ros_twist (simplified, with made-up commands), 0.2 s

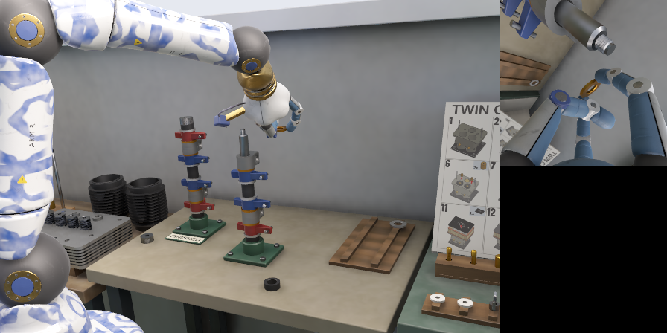R 570 -36 1037, 61 36 -71, 61 36 71, 38, tips 0 28 102, 22 12 147, -24 13 148. Base. Camera -173 -727 1268, 66 69 -28, 70 -71 -9

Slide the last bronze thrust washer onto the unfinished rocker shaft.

twist: {linear: {x: -0.138, y: 0.086, z: 0.120}, angular: {x: -0.01, y: -0.06, z: -0.06}}
gripper: {position: 0.023}
thumb: {thumb_x: 0.000, thumb_y: 0.000, thumb_z: 0.000}
index: {index_x: 0.000, index_y: 0.000, index_z: 0.000}
middle: {middle_x: 0.000, middle_y: 0.000, middle_z: 0.000}
cmd_vel: {linear: {x: 0.000, y: 0.000}, angular: {z: 0.00}}
